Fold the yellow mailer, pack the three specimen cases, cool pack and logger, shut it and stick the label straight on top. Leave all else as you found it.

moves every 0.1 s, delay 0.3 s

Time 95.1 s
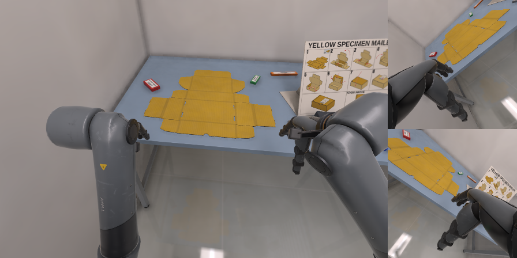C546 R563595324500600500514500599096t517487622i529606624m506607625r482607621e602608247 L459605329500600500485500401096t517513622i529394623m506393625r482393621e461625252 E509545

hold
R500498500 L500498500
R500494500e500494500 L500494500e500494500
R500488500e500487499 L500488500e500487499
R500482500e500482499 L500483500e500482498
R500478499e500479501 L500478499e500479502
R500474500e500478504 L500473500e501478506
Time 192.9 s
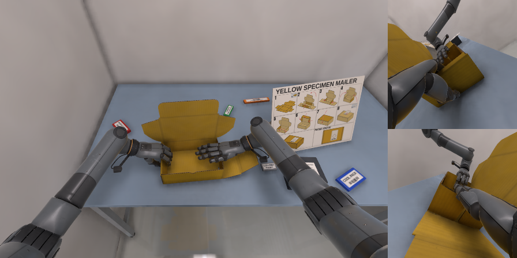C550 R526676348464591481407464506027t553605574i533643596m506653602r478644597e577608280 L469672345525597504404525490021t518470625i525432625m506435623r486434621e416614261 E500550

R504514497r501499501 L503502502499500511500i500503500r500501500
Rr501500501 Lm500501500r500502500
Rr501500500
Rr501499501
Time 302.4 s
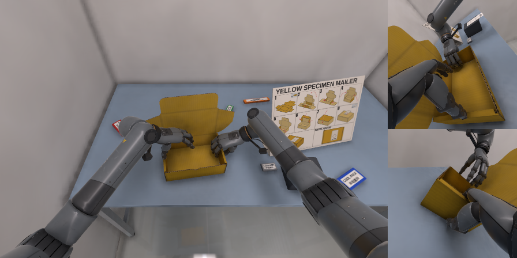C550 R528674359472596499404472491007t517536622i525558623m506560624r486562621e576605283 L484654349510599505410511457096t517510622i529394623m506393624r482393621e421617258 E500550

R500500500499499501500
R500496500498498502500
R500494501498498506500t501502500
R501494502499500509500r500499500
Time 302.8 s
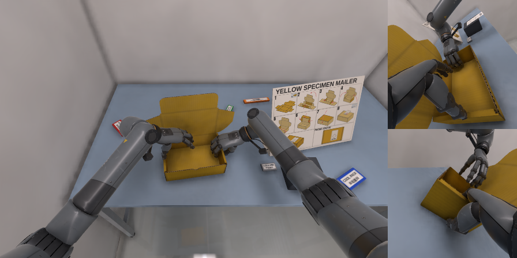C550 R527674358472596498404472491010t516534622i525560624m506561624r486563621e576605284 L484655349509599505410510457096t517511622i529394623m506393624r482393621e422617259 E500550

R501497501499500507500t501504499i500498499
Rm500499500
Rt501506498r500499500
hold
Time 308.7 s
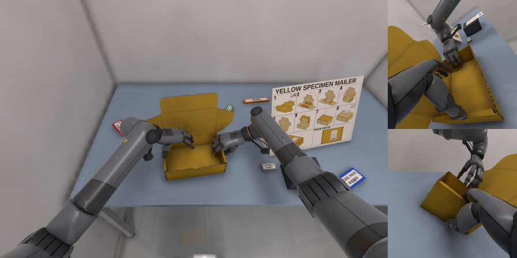C550 R527673359465593497407464489008t517534622i525559624m506558623r486560621e574604287 L484655349509599506410511458096t516510622i529394623m506393624r482393621e422617260 E500550

hold
hold
hold
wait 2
Lt503497501
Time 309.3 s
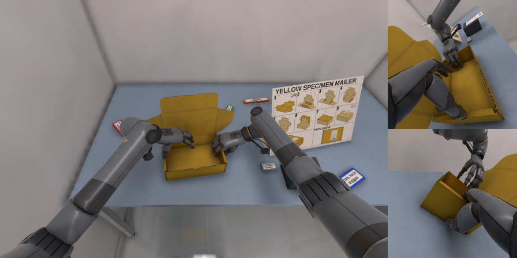C550 R528673359465593497407465489008t517534622i525559624m506558623r486560621e574604287 L484655350509599506410511458096t517510622i529394623m506393624r482393621e422617260 E500550

hold
hold
hold
hold
L500509501
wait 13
Lt503498500
hold
Lt503499500
hold
hold
hold
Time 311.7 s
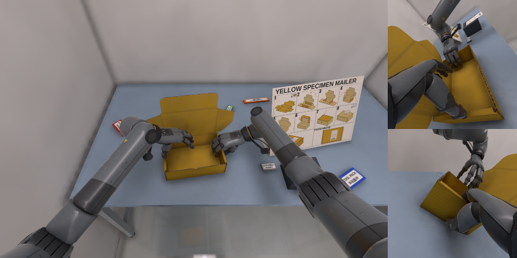C550 R528673359465594497407465490008t517534622i525559624m506558623r486560621e574604287 L484655349509599506410510458096t518510622i529394623m506393624r482393621e422617260 E500550

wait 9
Lt502498501
hold
hold
R501514499 L500510501
R500515499 L500511501
R500516499
R500517499 L500512502
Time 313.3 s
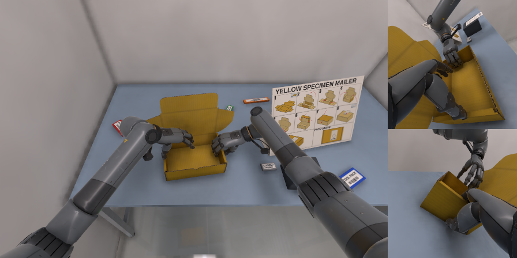C550 R527673359465594497407465489008t517534622i525559624m506558623r486560621e573603287 L484655350509599506410511458096t517511622i529394623m506393624r482393621e422617260 E500550

hold
R500517498
hold
hold
hold
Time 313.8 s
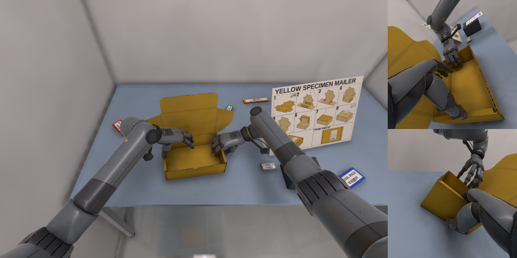C550 R527673360465594497407465489008t517534622i525559624m506558623r486560621e573603288 L484655350508599506410510458096t517510622i529394623m506393624r482393621e422617261 E500550

Lt503498500
hold
hold
hold
hold
Lt503498501
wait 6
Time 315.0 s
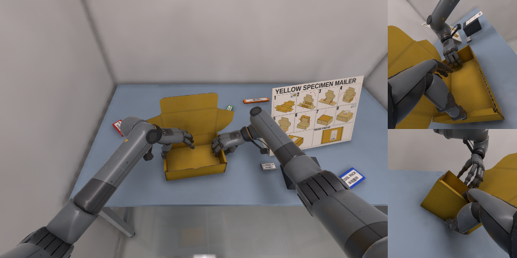C550 R527674360465594497407465489009t517534622i525559624m506558623r486560621e573603288 L484655350508599506410510458096t518510622i529394623m506393624r482393621e422617260 E500550

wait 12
R501516498
hold
hold
hold
hold
R500510499t501510498r500499500
R500505499t500504499i500499500
R500502500498500501500t500499500i500501500m500501500r500501500
R500499500499500499500i500502500 Lt501498500
R500495501499500497500t501499500i500502500m500502500r500502500
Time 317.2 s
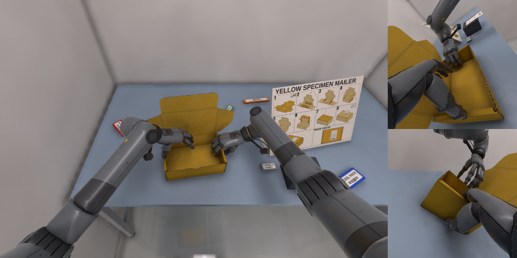C550 R527673359465594497407465489009t517533623i525559624m506558623r486560621e573604287 L484655350508599506410510458096t518511622i529394623m506393624r482393621e422617260 E500550

R499489501500500495500t501499500i500503500m500503500r500503500
R499477501501500491500t500495500i501506500m500507500r499507500 Lt499497501
R499465501501500488500t500489501i501512501m500513501r499513500
R500455502501500489500t500483501i501516501m500514501
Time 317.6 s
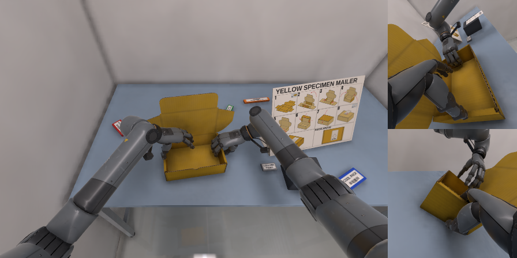C550 R527671358469595496405469490013t517531623i525561624m506559623r486561621e576605284 L484655349508600505410509457096t519511621i529394623m506393624r482393621e421617259 E500550

R501456501500500491500t500481501i502518501m500515501r499514501 Lt499496501
R501472502500500494500t500480500i502518500m500517501r499515501e512492502
R500491502t500481500i502518500m500518501r498517501
Rt500488500m500516500r499515499
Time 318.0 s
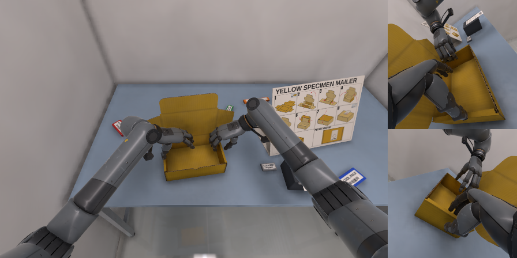C550 R528655358485599499402485489041t517517624i526576625m506574624r485574621e583604281 L484655349508600505410510457096t518512621i529394623m506393624r482393621e421617259 E500550

Rr499510499
hold
Lt499497501
hold
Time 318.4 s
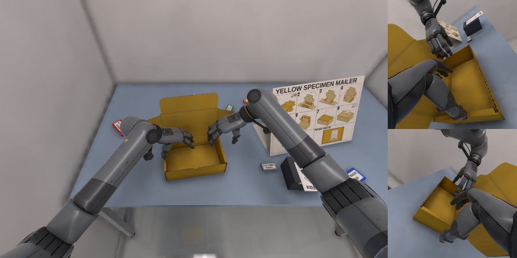C550 R528650358488599499401488489083t517497624i528596625m506595625r483594622e585602282 L484655349508600505410509457096t518511621i529394623m506393624r482393621e421617259 E500550

hold
hold
Lt499496501
hold
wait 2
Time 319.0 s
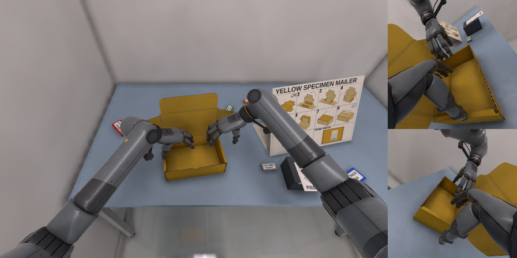C550 R528650358488599499401488489084t517496624i528597625m506597625r483597621e585602282 L484655349508600505410510457096t517512622i529394623m506393624r482393621e421617259 E500550

hold
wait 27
R516499488500506500500 L499500500t499487503i499508501m500504500r500504500
R533497473500512500500 L496490498501499497500t499488502i499509501m500510500r501510500
R541495465500515500500 L481484490504493498500t500491502i499508501m500512500r501512500
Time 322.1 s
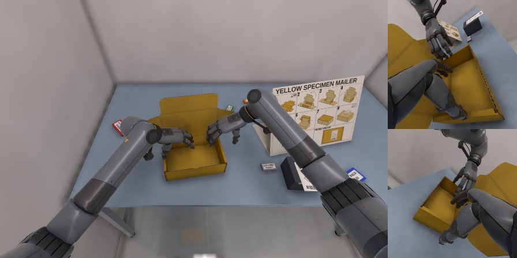C550 R528650358488599499401488489084t517496624i528597625m506597625r483597621e585602282 L484655349508600505410509457096t517511622i529394623m506393624r482393621e421617259 E500550

R541494463500515500500 L465483479506486499500t500497500i499505500m500505500r500505500
R539494463500515499500 L453486477506483500500t500501500i500501500r500504500
R539494464499515499500 L448489482505483501500t500496500i500503500m500500501r500502500e488500452
R541495469499515499500 L447494492504486503500t500500499i500501500m500503500e490498465
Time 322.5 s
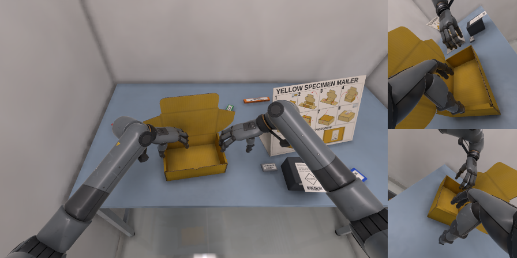C551 R546648343488599502401488512084t517496624i528597625m506597625r483597621e599606261 L474648343508599511417513446079t517500624i528405625m506404624r483404621e416618249 E500550

R544497474499514499500 L449499501503489506500t500498500i500503500m500501500e489495479
R547499479499514499500 L450503508502490508500t500502500i500501500m500502500e489494490
R549499483498514499500 L449505512502491508500i500499500e490494496
R550499488498514498500 L449506515502491507500i500499500e491495501
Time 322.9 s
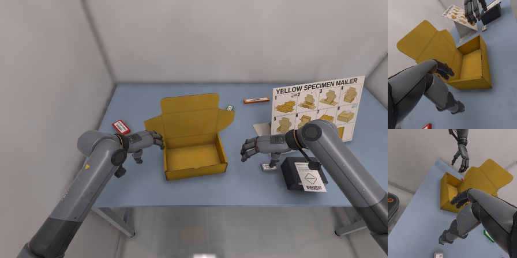C550 R562645332490599504406489531084t517496624i528597625m506597625r483597621e608604239 L454646340501598518427513433076t517499623i528407625m506405625r483406621e412617234 E500550

R551500493498514498500 L451506519502492507500e493496506
R552501495498514498500 L457506528502493507500
R552501496498514498500 L465506536502495506500
R552501496499514497500 L474505544502498505500
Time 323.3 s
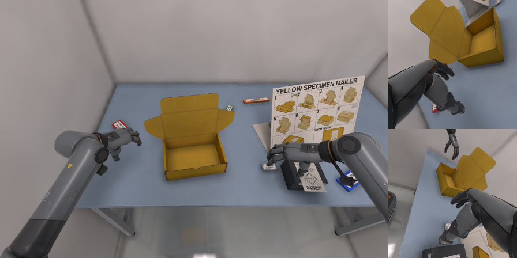C550 R584645326493600503414492551084t517496624i528597625m506597625r483597621e612600227 L432648347488597520436508424078t517500624i528407625m506406625r483406621e408615234 E500550

R551500496499514497500 L481506548501500504500
R552501497498514498500 L485506550501500503500
R552502498498514498500 L486505551501500503500
R552503501499512498500 L488506552502500503500
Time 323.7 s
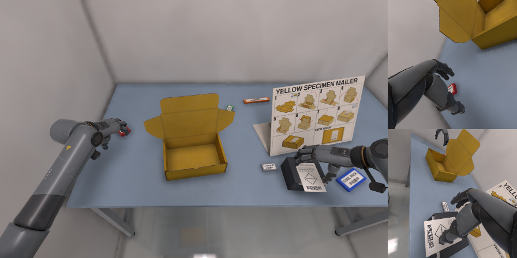C551 R606645324496600503427495568084t517496624i528597625m506597625r483597621e613597222 L419651364480596521439505421077t517500624i528407625m506406625r483406621e407612249 E500550

R552505503500510499500 L489508551502500503500
R551506506500509499500 L491517543501500503500
R550507508500508499500 L493524533
R549510510500508499500 L496517518
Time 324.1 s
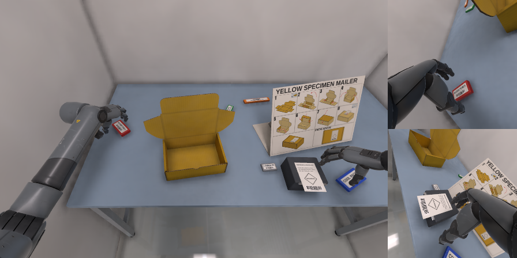C551 R632647325498600501442498581084t517496624i528597625m506597625r483597621e615595224 L412655389476594522439503421077t517500624i528407625m506406625r483406621e410606270 E500550

R547514509500509499500 L500506506
R535525506
R522534504500502499500
R510525502
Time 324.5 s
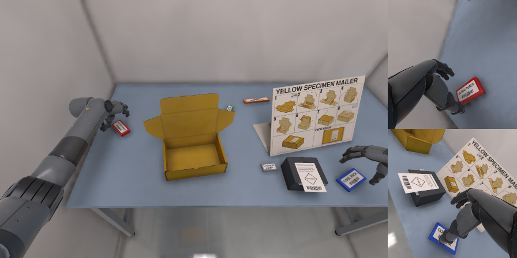C551 R651651328498600501451498587084t517496624i528597625m506597625r483597621e617593236 L410661396475594522439502421077t517500624i528407625m506406625r483406621e415601281 E500550

hold
R500501500
hold
hold
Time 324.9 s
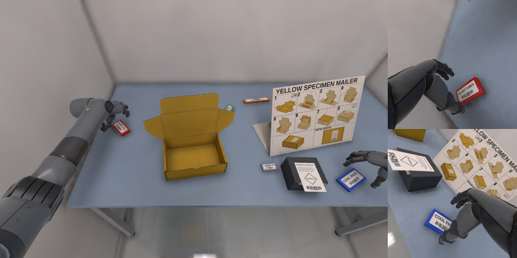C551 R657661330499600501453498588084t517496624i528597625m506597625r483597621e615594244 L410661396475594523439503421077t517500624i528407625m506406625r483406621e415601280 E500550

hold
hold
R500499499
R500498498
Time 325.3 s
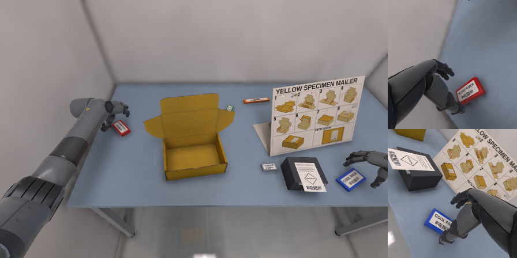C551 R657661330499600501453499588084t517496624i528597625m506597625r483597621e616594244 L410661396475594523439503421077t517500624i528407625m506406625r483406621e415601281 E500550

R500499498
hold
hold
R501516502 L499517498500504500500
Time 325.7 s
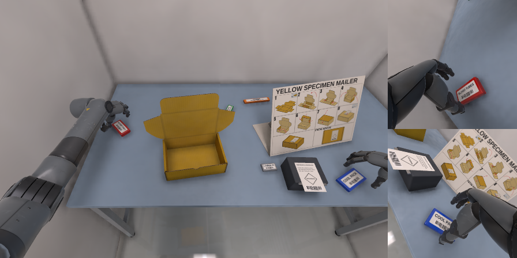C550 R657661329499600501453499588084t517496624i528597625m506597625r483597621e616594244 L410661396475594523439503421077t517500624i528407625m506406625r483406621e415601281 E500550

R502531504 L499532496500507500500
R502530504 L499530497500505500500
R501519502 L501518500
R500514500 L500514499
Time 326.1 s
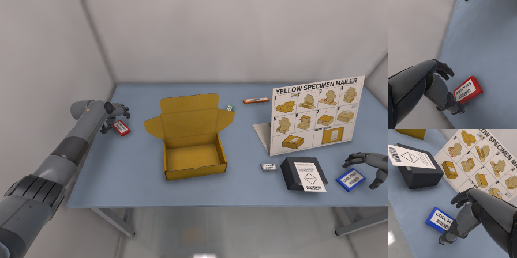C550 R658667330499600501453498588084t517496624i528597625m506597625r483597621e614595249 L410668395476594524435503424077t517500624i528407625m506406625r483407621e417600283 E500550

R499512499 L500511499
R499507499 L500508499
hold
hold
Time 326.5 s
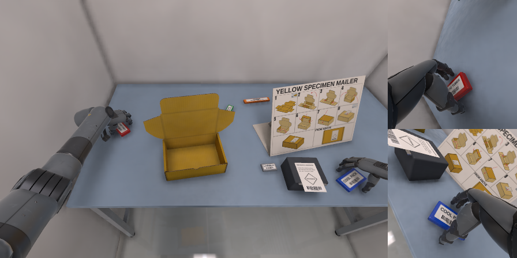C550 R658675331499600501453498588084t517496624i528597625m506597625r483597621e612596255 L410675395477594525433503425077t517500624i528407625m506406625r483406621e420599285 E500550

Rt500502500i500499500m500499500r500495500 L499501500t500498500i500503500m500502500r500503500
R500499500t500507501i500495501m500498500 L499500500t500496500i499506500m500504500r500505500
Rt500513502i499492501m500496500r500495500 Lt500496500m500504500r500505500
Rt500501499i500497500m500496500r500497500 L500500500t500496500i499506500m500505500r500505500
R500499500i500499499m500495500r500495500 Lt500496500i499506500m500505500r500505500
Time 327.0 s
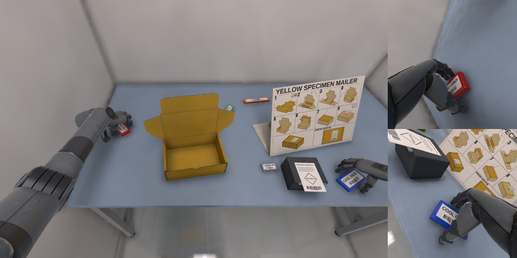C550 R658675331499600501453499588083t517497624i528596625m506597625r483595621e612596254 L410675395477594525433503425075t517499624i528408625m506407625r483408621e420599286 E500550

Rt500496498i500500499m500495500r500495500 Lt500496500i499506500m500505500r500505500
Rt500502500i500497500m500495500r500495500 Lt500496500i499506500m500505500r500505500
Rt500505500i500496500m500495500r500495500 Lt500496500i499505500m500505500r500505500
Rt500505500i500496500m500495500r500495500 Lt500496500i500505500m500505500r500505500
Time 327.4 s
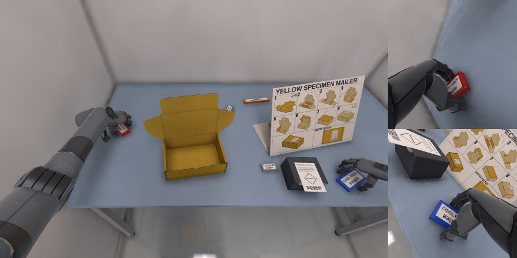C550 R658675331499600501453499588074t517501624i528591625m506592625r484589621e612596254 L410675395477594525434503425064t517494624i527415624m506413625r484415621e420599286 E500550

Ri500496500m500495500r500495500 Lt500496500i500505500m500506500r500505500
Rt500504500i500496500m500495500r500495500 L500500500t500496500i500505500m500506500r500505500
Rt500504500i500496500m500495500r500495500 Lt500496500i500505500m500506500r500505500
Rt500504500i500496500m500495500r500495500 Lt500501500i500505500m500501499r500505500
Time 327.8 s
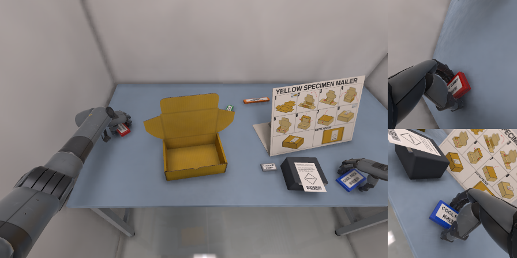C551 R658675331499600501453499588064t517506624i527587625m506585625r484583621e612596254 L410675395477594525434503425054t517490624i527420625m506419625r485421621e420599286 E500550

Rt500499500i500495500m500495500r500501500 Lt500501500i500505500r500505500
Ri500495500m500499500r500501500 Li500505500r500505500
Ri500495500 Lt500493500i500501500m500503500r500502500
Ri500499500 Lt501486499i500503500m500504500
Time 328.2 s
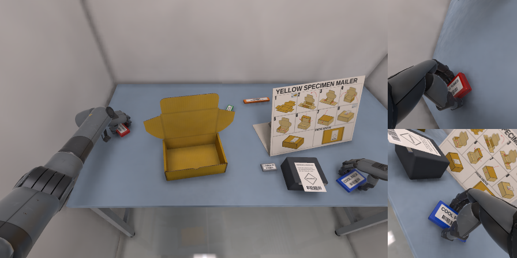C551 R658675331499600501453499588056t517508624i527582625m506580625r485579621e612596254 L410675395477594525434503425049t517489624i526425625m506423625r485427621e420599286 E500550

Rt500507500i500498499m500497499r500499500 Lt501480498i500506499m500505500r500502499
Rt500514500i500495499m500495499r500498500 Lt501483498m500505499
R500499500t501518499i499492499m500494499 L500500500t501482497i499510498m500507498
R500492500r500498500 L500493500
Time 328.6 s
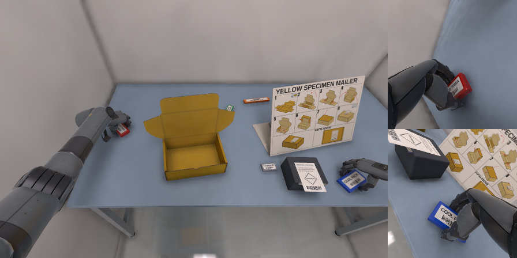C550 R658675331499600501453499588057t517506624i526579625m506579625r484580621e612596254 L410675395477594525433503425046t517488624i526426625m506424625r485429621e420599286 E500550

R500482500t501517499i499490499m500493499r500497500 L500483500
R500466500 L499474500
R499453499500499500500 L499471499
R489451496499498499500 L501471496
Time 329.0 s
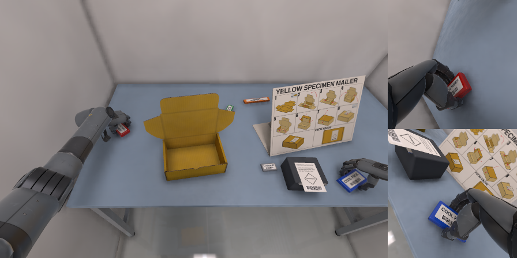C551 R658671330499600501453499588053t517509624i526578625m506578625r485579621e613596251 L410671395477594524433503425045t517487624i526426625m506425624r485429621e418600283 E500550

R475457493499496499500 L502473493500500501500
R462470490499493500500 L504478487
R454481488500491501500 L506482481
R449489487500491501500 L509487477
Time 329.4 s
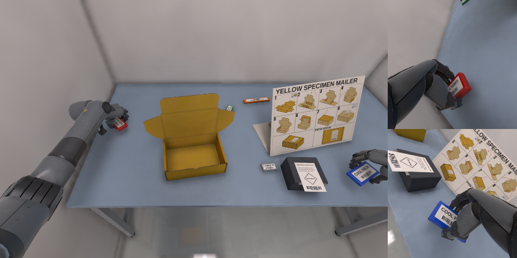C551 R653652329501600500450500587053t517508624i526578625m506578625r485578621e617593238 L411659393476594525433502425045t517487624i526426625m506425624r485429621e413602278 E500550

R448492487500491501500 L510491475
R447494491500490501500 L510494474
R446496495500488501500 L510496474
R446498500500486501500 L511497474
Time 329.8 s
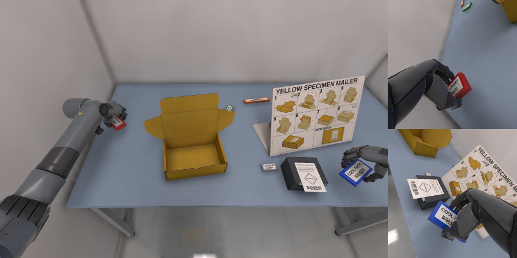C551 R632645323501600500439500579053t517508624i526578625m506578625r485578621e615595224 L414653384475594525433502425045t517487624i526426625m506425624r485429621e408606268 E500550

R446499504500484501500 L511496474500500499500
R447500506500484501500 L511496474
R447500506499484501500 L510496474
R447499507500485500500 L510496474
